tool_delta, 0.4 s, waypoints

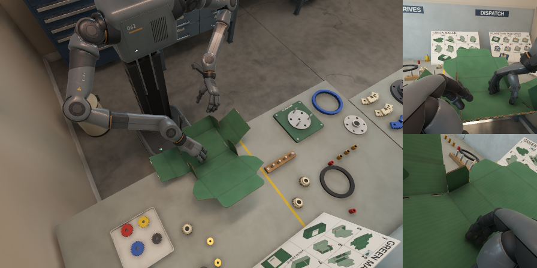R -8 1013 444, 8 99 9, 86 -3 -50, 61, tips 17 8 124, 27 85 125, 6 86 125, -16 86 121. L 27 938 672, -40 75 -54, -61 22 76, 75, tips 17 -2 123, 28 -95 125, 6 -92 125, -17 -93 121. Base. Camera 1892, 1 88 47, 100 -2 0

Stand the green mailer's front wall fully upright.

R496495515504501501496t500501500i500500500m500496501r500499500 L524501528499482509487t500494500i500508500m500506500r500506500 B500500500
